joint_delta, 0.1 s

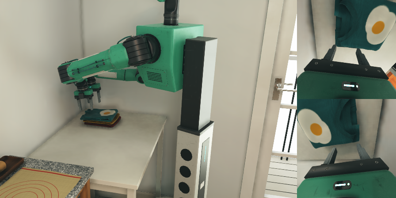R joints 49 1 -37 50 28 -100 -88, 699 -101 898, -12 -6 -99, 90 41 -14, 66. L joints 69 13 -94 64 82 -75 -13, 638 32 897, -13 -5 -99, -90 -41 13, 66. Torso joints 800. Base. Camera -705 1300 1586, 53 -78 -32, -82 -57 3

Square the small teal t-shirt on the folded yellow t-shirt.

R502497501493499503503500 L500499500498499500504500 B500500500
